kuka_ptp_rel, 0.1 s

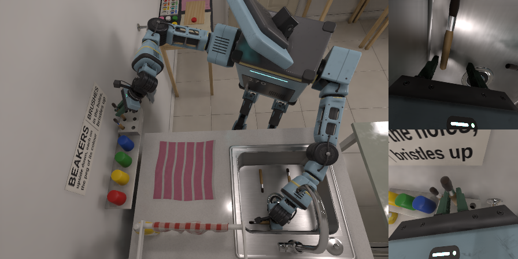R joints -22 115 52 100 55 -77 79, 585 -535 1183, 59 -56 -57, -69 -72 -1, 15. L joints 89 17 -80 34 74 -75 -46, 640 262 757, -1 1 -100, -89 -45 1, 68. Torso joints 445. Base. Camera 837 79 1975, -35 -29 -89, -46 88 -11

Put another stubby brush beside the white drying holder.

R: PTP_REL {A1 -0.24, A2 -0.09, A3 -0.18, A4 0.18, A5 -0.29, A6 0.19, A7 0.36}
R: GRIP(12.9)
